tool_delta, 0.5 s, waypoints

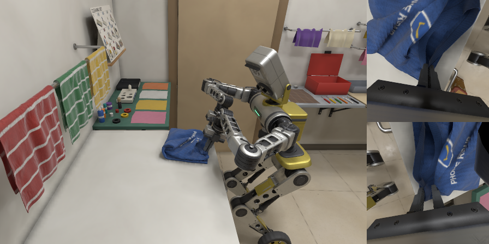R 160 691 1153, -37 93 -2, -93 -37 -3, 20. L 134 701 1004, -37 93 -1, 93 37 3, 3. Base. Camera 1526, 1 48 88, 100 -2 0

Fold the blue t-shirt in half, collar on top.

R505499512500500500497 L500500500500500500497 B500500500
